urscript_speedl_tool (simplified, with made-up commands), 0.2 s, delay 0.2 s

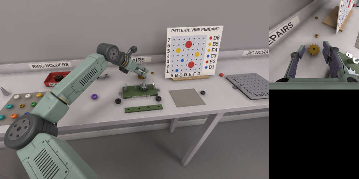R 33 386 605, 56 66 50, 66 0 -75, 56. Camera 441, 0 66 76, 100 0 0

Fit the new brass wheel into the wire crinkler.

speedl(in_tool([-0.015, -0.001, 0.027, 0.00, 0.00, 0.00]), a=5)
rq_move(136)
